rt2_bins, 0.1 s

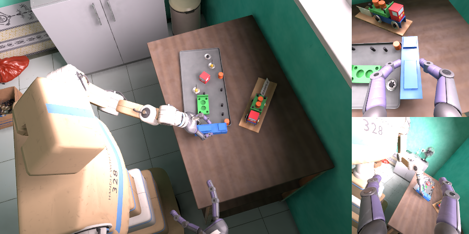R 310 -181 336, -24 96 -16, 87 28 41, 126, tips 0 -74 146, 0 74 147. L 483 128 76, 70 -15 -70, -22 -98 -1, 35, tips 0 26 146, 0 -25 146. Base. Camera 274 -342 1257, 7 43 -90, 96 -28 -6

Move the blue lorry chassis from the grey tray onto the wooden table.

0 128 128 128 128 128 128 0 128 128 128 128 128 128 131 115 125 127 128 114 214 128 128 128 128 128 128 128 128 128
